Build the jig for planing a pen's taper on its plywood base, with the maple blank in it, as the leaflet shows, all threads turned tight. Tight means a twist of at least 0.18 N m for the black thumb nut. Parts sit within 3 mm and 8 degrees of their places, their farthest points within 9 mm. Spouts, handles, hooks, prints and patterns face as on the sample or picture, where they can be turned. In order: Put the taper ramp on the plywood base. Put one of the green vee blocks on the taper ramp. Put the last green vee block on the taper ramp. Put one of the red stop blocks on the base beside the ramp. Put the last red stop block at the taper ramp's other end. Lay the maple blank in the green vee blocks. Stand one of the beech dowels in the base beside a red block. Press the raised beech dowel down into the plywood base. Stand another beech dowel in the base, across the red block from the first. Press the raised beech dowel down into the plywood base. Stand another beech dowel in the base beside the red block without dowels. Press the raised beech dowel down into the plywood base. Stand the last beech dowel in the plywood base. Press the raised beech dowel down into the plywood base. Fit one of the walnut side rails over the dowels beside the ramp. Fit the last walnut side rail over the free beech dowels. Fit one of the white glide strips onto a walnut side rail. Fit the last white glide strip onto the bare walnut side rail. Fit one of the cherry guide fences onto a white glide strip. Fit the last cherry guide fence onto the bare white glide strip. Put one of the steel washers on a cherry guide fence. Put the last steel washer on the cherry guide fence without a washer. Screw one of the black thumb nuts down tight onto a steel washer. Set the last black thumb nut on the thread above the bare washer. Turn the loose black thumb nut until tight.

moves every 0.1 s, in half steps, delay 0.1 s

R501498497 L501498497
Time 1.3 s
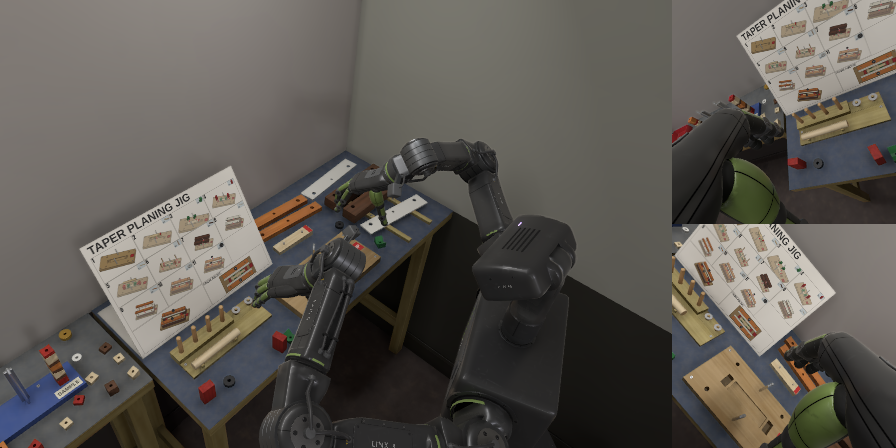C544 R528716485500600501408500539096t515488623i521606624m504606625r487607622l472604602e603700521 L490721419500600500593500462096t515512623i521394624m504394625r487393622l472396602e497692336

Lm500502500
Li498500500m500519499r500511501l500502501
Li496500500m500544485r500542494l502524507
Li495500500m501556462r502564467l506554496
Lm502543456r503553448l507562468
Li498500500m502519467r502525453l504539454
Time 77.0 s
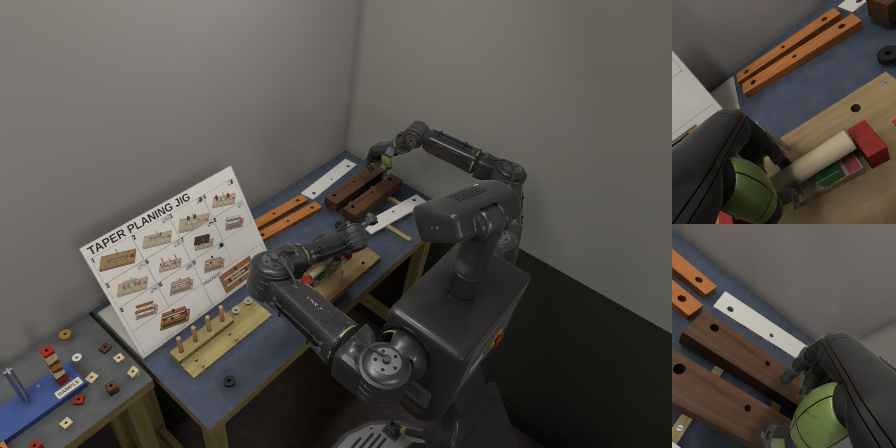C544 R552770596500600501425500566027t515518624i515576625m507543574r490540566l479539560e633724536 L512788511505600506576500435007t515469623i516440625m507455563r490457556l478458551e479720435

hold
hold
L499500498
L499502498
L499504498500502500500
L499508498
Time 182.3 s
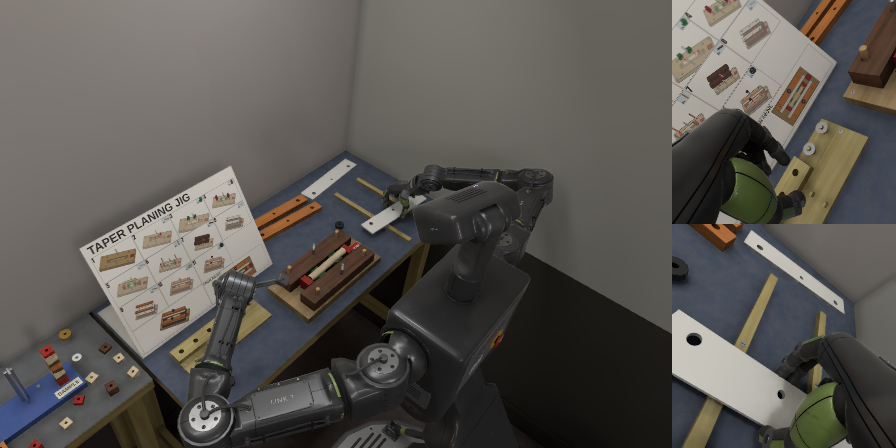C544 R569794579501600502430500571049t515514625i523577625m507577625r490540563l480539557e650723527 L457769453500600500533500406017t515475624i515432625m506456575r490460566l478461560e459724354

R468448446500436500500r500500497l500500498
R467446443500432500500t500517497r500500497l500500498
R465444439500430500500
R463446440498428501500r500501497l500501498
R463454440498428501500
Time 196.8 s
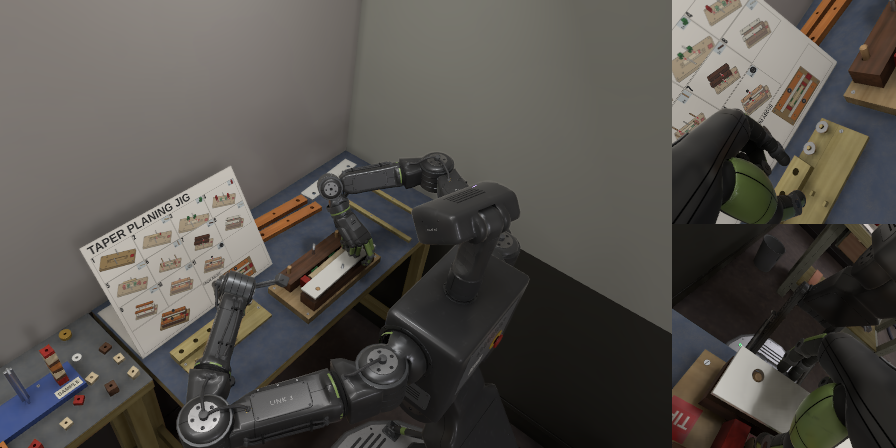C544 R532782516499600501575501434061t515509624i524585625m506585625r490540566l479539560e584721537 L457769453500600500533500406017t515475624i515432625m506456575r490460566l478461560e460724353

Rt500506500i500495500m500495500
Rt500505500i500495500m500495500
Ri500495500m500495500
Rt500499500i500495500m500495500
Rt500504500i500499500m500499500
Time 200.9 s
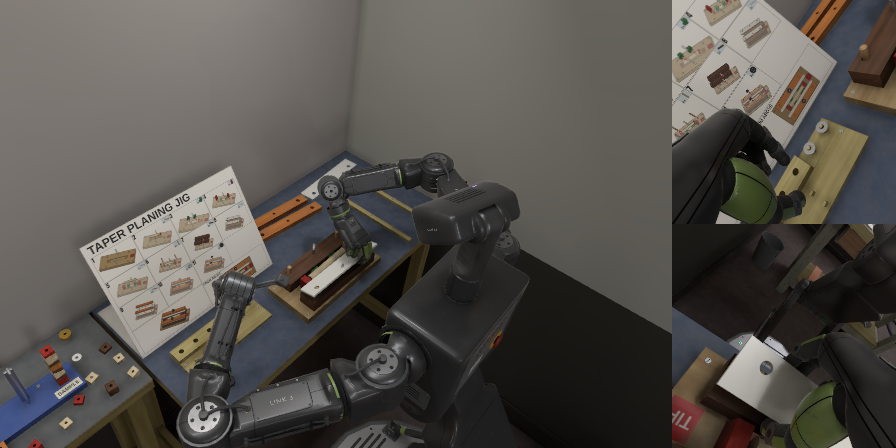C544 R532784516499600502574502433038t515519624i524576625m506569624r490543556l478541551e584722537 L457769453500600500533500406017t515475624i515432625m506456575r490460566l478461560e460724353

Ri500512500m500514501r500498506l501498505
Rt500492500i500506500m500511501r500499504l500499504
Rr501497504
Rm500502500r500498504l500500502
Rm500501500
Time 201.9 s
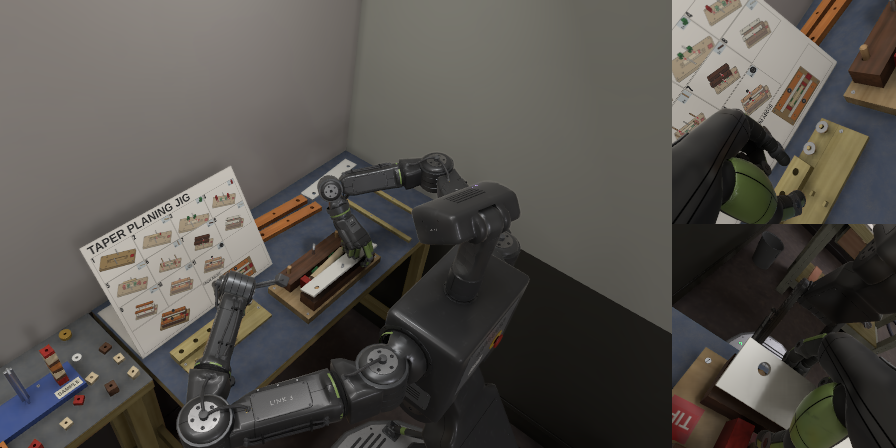C544 R532784516499600502574502433060t515509625i524585625m506584625r490539565l478540558e584722537 L457769453500600500533500406017t515475624i515432625m506456575r490460566l478461560e460724353

R504492494497498499500
R504488494497496499500
R502486495t500501500l500499501
R503488496
hold
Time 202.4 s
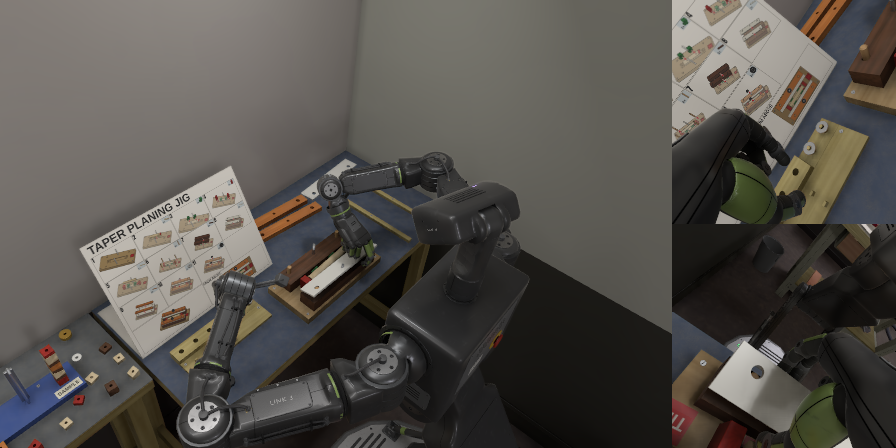C544 R532782514500600500576501434061t515509625i524585625m506584625r490540566l479539559e584721537 L457769453500600500533500406017t515475624i515432625m506456575r490460566l478461560e460724353

hold
R504494498
R505490497
R507482497
R505478497
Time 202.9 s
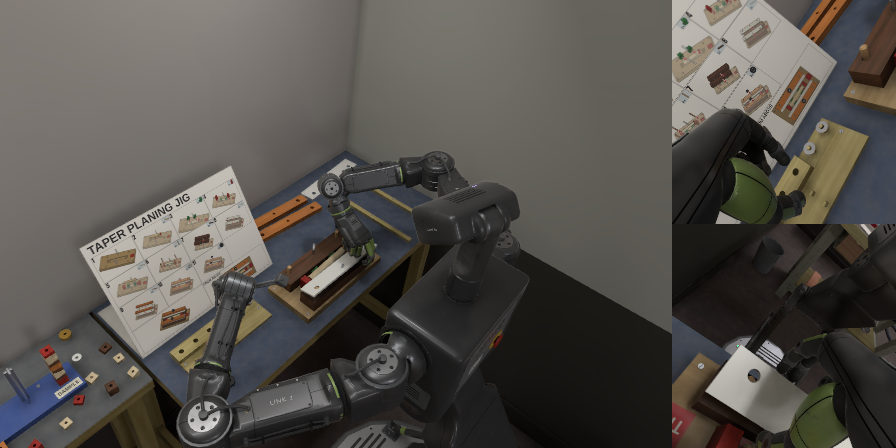C544 R533780514500600500575501434060t515509625i524585625m506584625r490540566l478539560e584720537 L457769453500600500533500406017t515475624i515432625m506456575r490460566l478461560e460724353

R504478498
R504482498
R502488499
hold
hold
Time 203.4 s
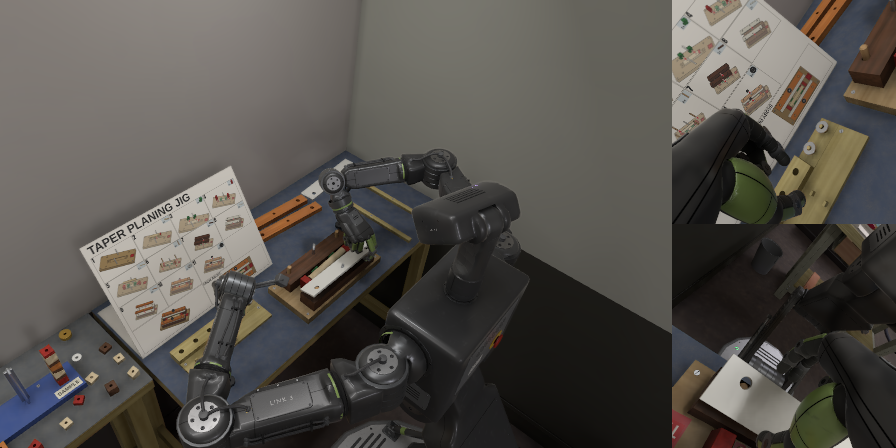C544 R533776514500600500575501434060t515509625i524585625m506584625r490540566l478539560e585719537 L457769453500600500533500406017t515475624i515432625m506456575r490460566l478461560e460724353

hold
Rt500511500i500488500m500488500
hold
Rt500511500i500488500m500488500
Rt500509500i500495500m500495500
Rt500503500i500495500m500496500
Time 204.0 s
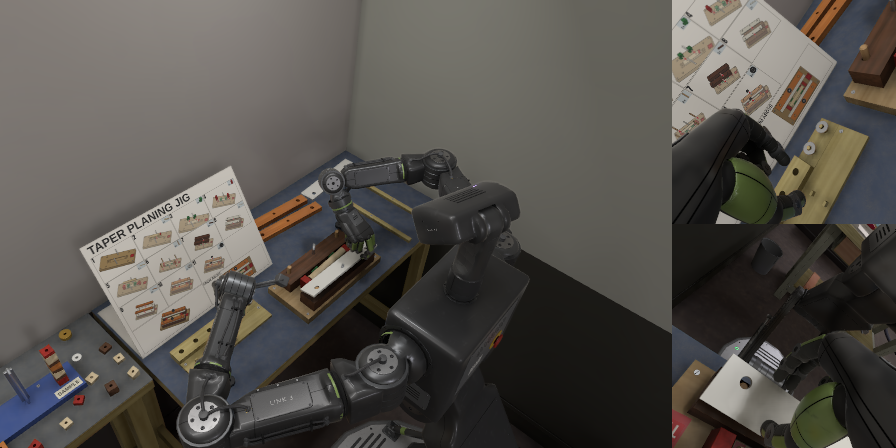C544 R533776514500600500575501434035t515521625i524572625m506571625r490540566l478539560e585719537 L457769453500600500533500406017t515475624i515432625m506456575r490460566l478461560e460724353

Rt500504500
Rt501502499m500498500
Rt501509498i499496499m500496499r500500498l501501498
R504498498t500501500i500499500m500499500r500500499l501500500
R504496500503500501500r500500501
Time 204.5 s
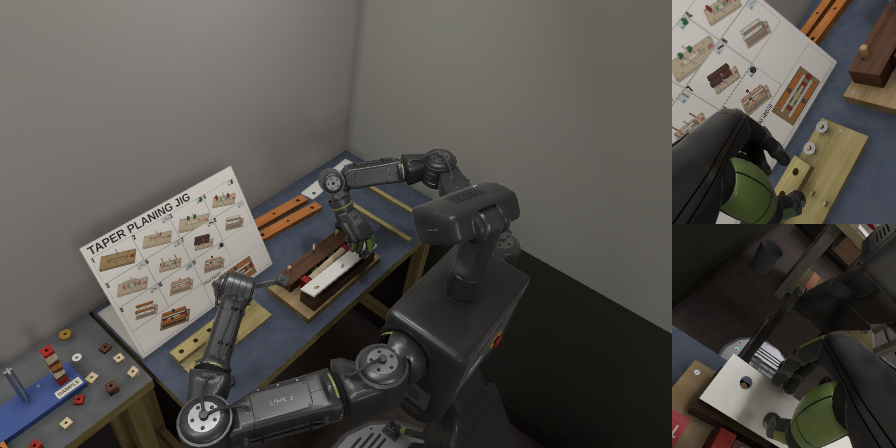C544 R533776514500600500575501434024t515528624i523567625m506567625r490540565l479539559e585719537 L457769453500600500533500406017t515475624i515432625m506456575r490460566l478461560e460724353

R505494502i500502501m500502501r500500501l500500501
R504496500
hold
R504498498
hold
R503500501
R503502501
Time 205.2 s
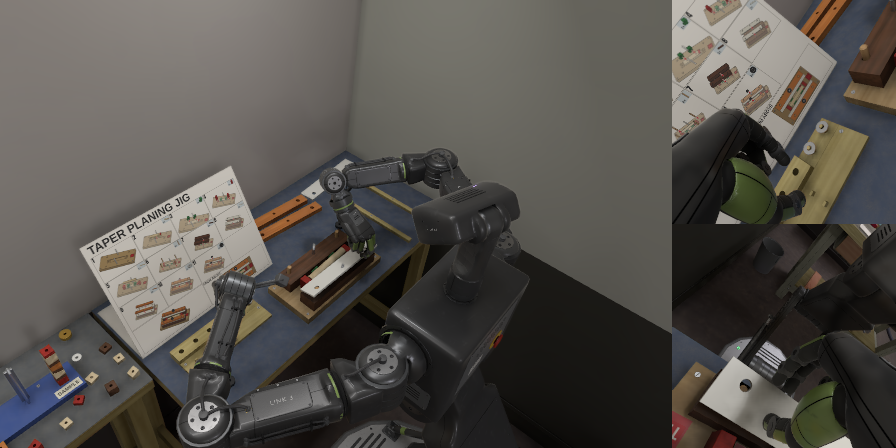C544 R534776514499600502575502434028t515526625i523569626m506568625r490540566l479539559e585718537 L457769453500600500533500406017t515475624i515432625m506456575r490460566l478461560e460724353

R502502499
R502502499
R502504499
R502506499
R502506499
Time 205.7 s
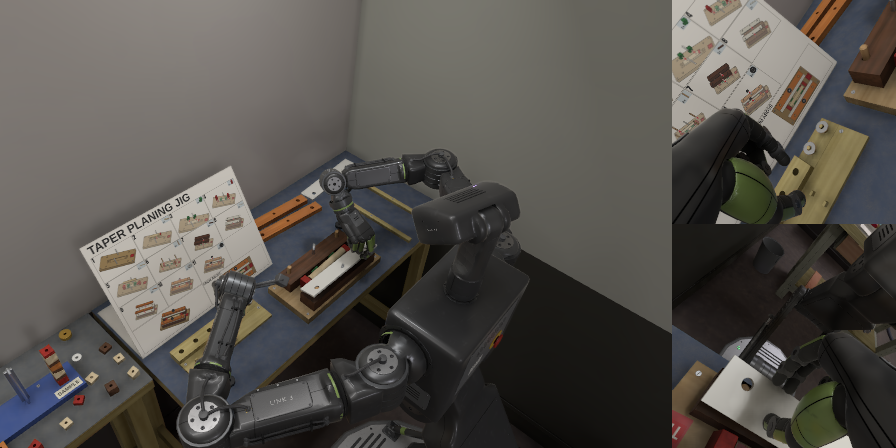C544 R534777514499600502575502434028t515526625i523569626m506568625r490540566l479539559e585719537 L457769453500600500533500406017t515475624i515432625m506456575r490460566l478461560e460724353

R504506498
R504506498501500502500
hold
hold
R501502502500498500500
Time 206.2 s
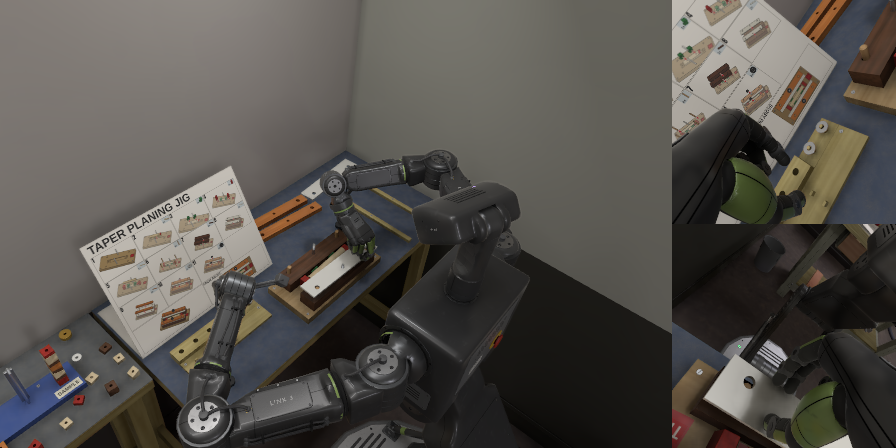C544 R534778514499600502575502434028t515525625i523569626m506568625r490540566l479539559e586720537 L457769453500600500533500406017t515475624i515432625m506456575r490460566l478461560e460724353

R499504503500496500500
R496504502500494500500
R496504502
R499508503500498500500i500498499
R501512502t499499500
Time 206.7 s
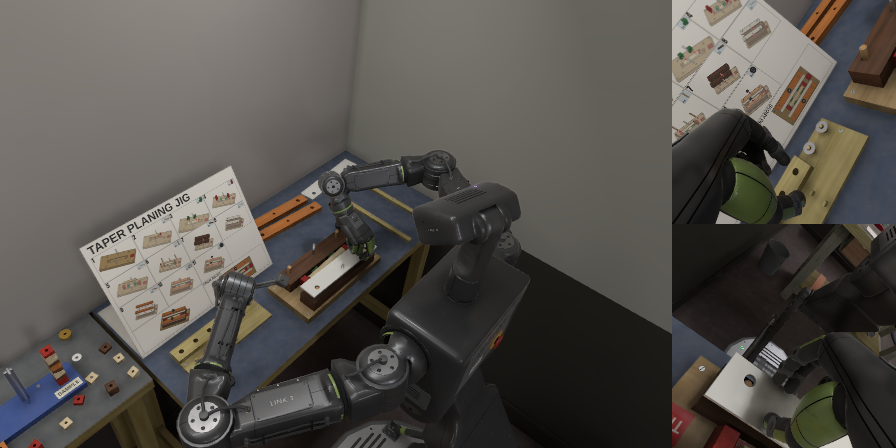C544 R533778514499600502578502437028t515526624i524570626m506569625r490540566l479539559e584720537 L457769453500600500533500406017t515475624i515432625m506456575r490460566l478461560e459724353

Rt499498500
hold
Ri500497500
hold
R500510500t500502499i500498499
R500508500500498500500t500507499i500496499m500497500r500500498l500500498e495496498
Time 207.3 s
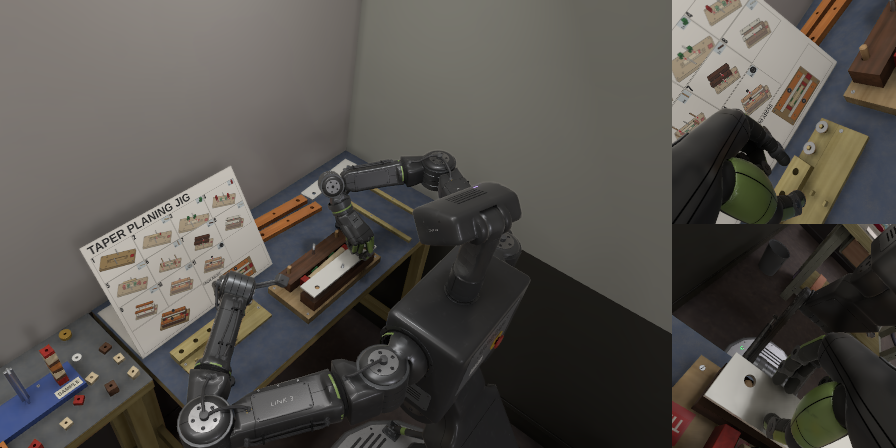C544 R533779514499600502578502437028t515526624i524569626m506568625r490540566l479539559e584720537 L457769453500600500533500406017t515475624i515432625m506456575r490460566l478461560e459724354

R497506499500496500500t500511498i499495499m500496499r500500497
R497506499500494500500t501513497i499493498m500494498l501500497
R499506498t500508498i499494499m500497499r500500497
R499508498501498502500t500501500i499495499m500501500r500500497l501501498
R499512498t499495501i499496499m500503501l500500498
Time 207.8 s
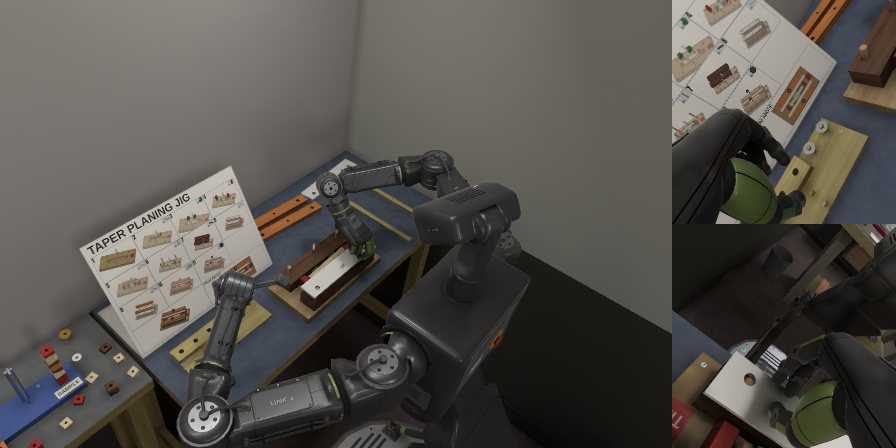C544 R533779514499600501580501440014t516538621i524570625m506563623r490540563l479539556e583719537 L457769453500600500533500406017t515475624i515432625m506456575r490460566l478461560e459724354

Rt499493502i500497500m500503501r500500497l500500498
Rt499491502i500498500m500503501r500501498l500501498
Ri500499500l500501499
Rt499490503m500503501r500501501l500500501
Rr500500502l500499502
R500516500i499499500r500500503l500499503
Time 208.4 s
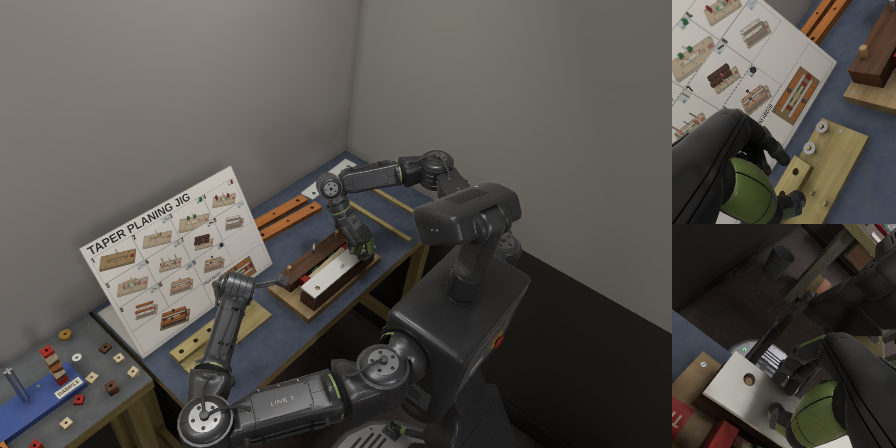C544 R533779514499600502580502440018t516535622i524570625m506566624r490541560l479540554e583719536 L457769453500600500533500406017t515475624i515432625m506456575r490460566l478461560e459724354

R502520499t499491502
R504526498500502500500r500500502
R504522500t499495501l501500501
R504514500501502502500t500499501i500498500m500501502
R504508498501502502500t500503500i500497500m500500502r499500499l500500499
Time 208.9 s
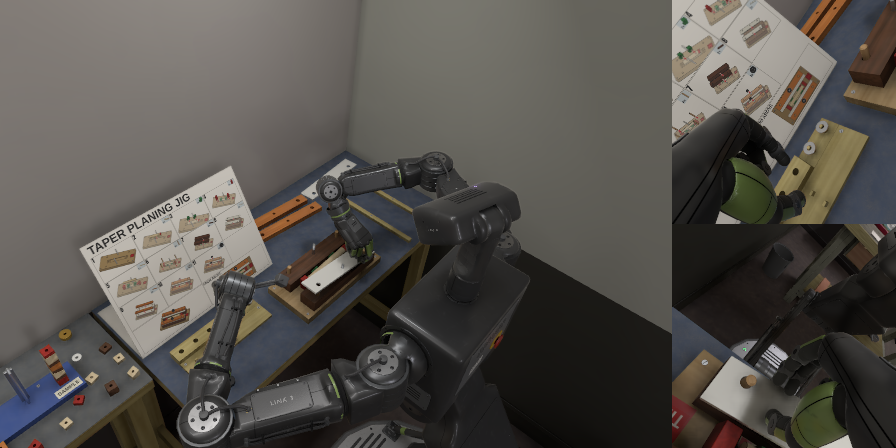C544 R533782514499600502580501439023t515529623i523569625m506566623r491541563l479539557e583721537 L457769453500600500533500405017t515475624i515432625m506456575r490460566l478461560e459724354

Rt500504499i500496499m500499501r499500497l500500498
Rt500503499m500500501
R500506500t500503500m500500501r500501497l500501498
R500496500t500506499i500497500m500498501
R499484498t501510497i500496499m500496500r500501498l501501498
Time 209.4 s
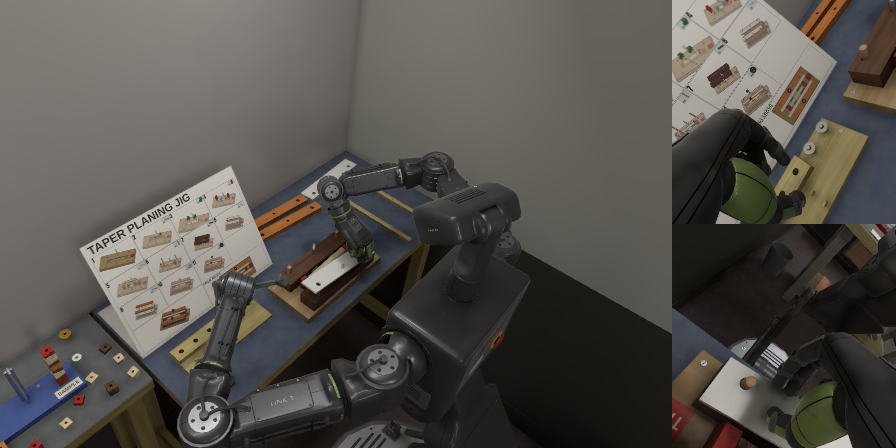C544 R533782514499600501579502439017t516533623i523565624m506565623r490541560l478540555e583721537 L457769453500600500533500406017t515475624i515432625m506456575r490460566l478461560e459724354

R491478486500504500500t501509497i499495499m500495499r500501497l501501498
R481478474501506502500t499491502i500503501m500503501r500499505l500499505
R479484468501506502500m500505502l500498506
R488492479i501505502
Rr500499503l500500502
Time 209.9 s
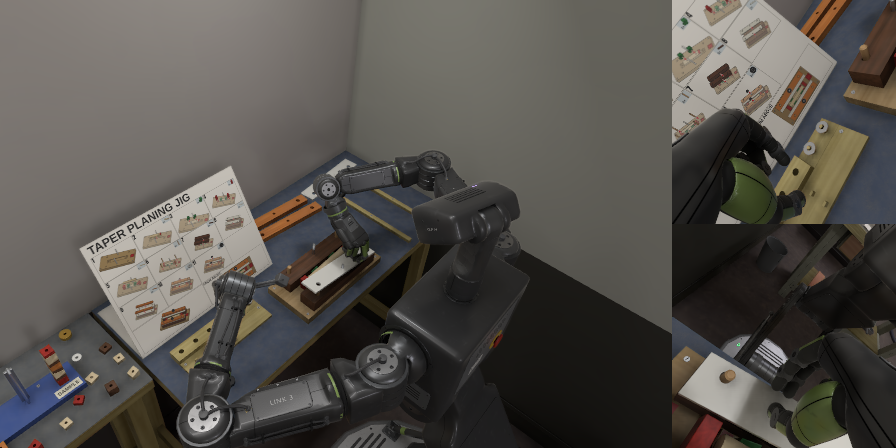C544 R529778509498600502577502436019t515531624i523565625m506565625r490540564l478539558e580719535 L457769453500600500533500406017t515475624i515432625m506456575r490460566l478461560e460724353

Rr500500502
R503498501
R497496495
R491492485500502500500l501500500
R488490479
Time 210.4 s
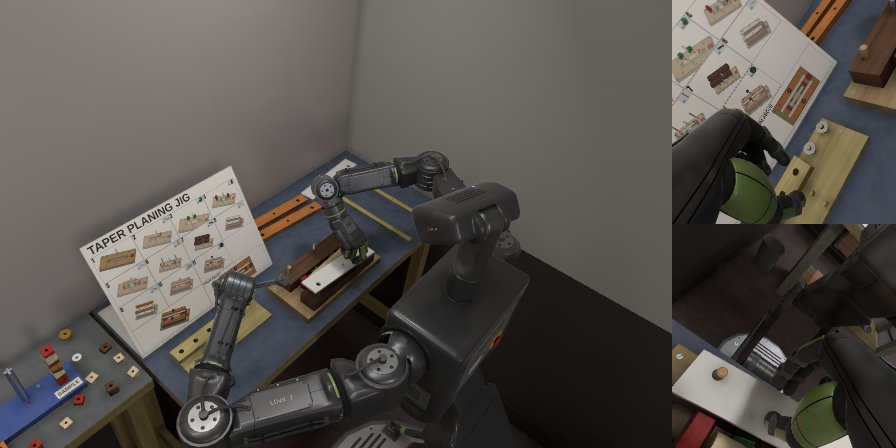C544 R528777508498600502577502436023t515528624i524566626m506566625r490540566l478539559e579719535 L457769453500600500533500406017t515475624i515432625m506456575r490460566l478461560e460724353

R486490480500502500500
R478492471
R465496457
R467504458
R478514473e474506486
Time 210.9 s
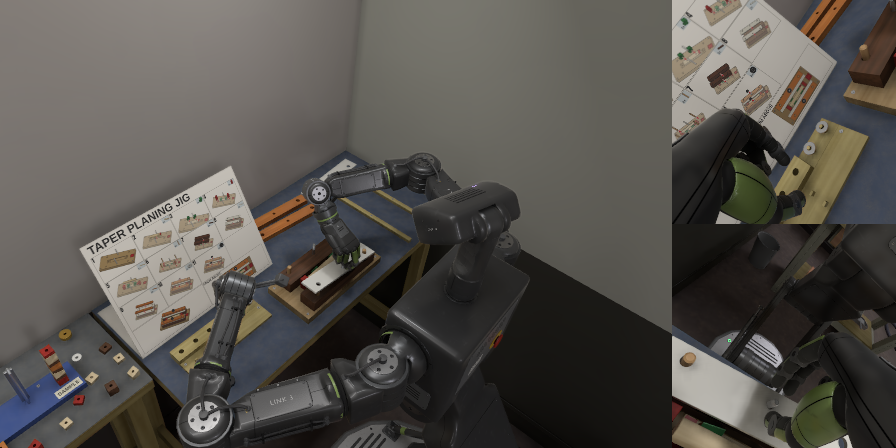C544 R521776499499600502576502435023t515528624i524566626m506566625r490540566l479539559e570720531 L457769453500600500533500406017t515475624i515432625m506456575r490460566l478461560e460724353

R492518488e488506492
R501518497e495506498
R503520501
R503526501m500501502
R501526502
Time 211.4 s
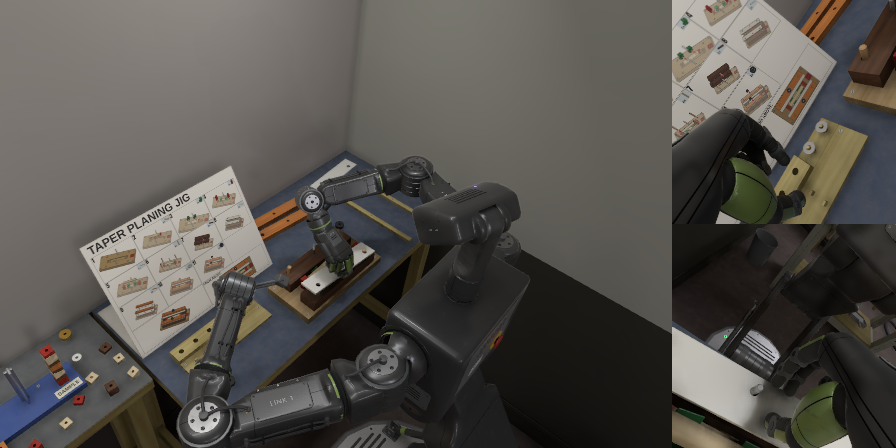C544 R519779496498600501576502435024t514526624i524566626m506564623r490540566l479539559e568721530 L457769452500600500533500405017t515475624i515432625m506456575r490460566l478461560e459724353

R502522504t501502500
Rm500502503
hold
Rt501502501m500503503
R504510503
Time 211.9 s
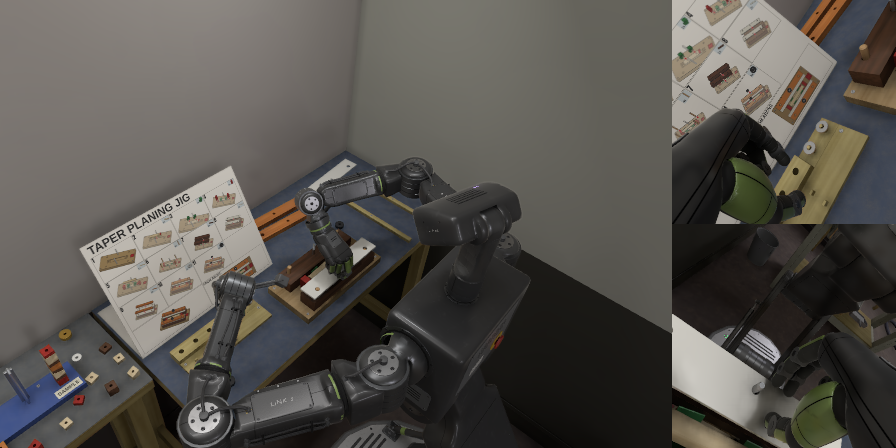C544 R518781496498600502576502435023t515528624i524567626m506565626r490540566l479539559e568722530 L457769453500600500533500406017t515475624i515432625m506456575r490460566l478461560e459724354

R505490502m500503501
R512480508501502502500t501500500i500498499
R525482521503502505500m500500499
R531494528504500505500t500499500i500499500m500498499
R521506521i500501500m500498498
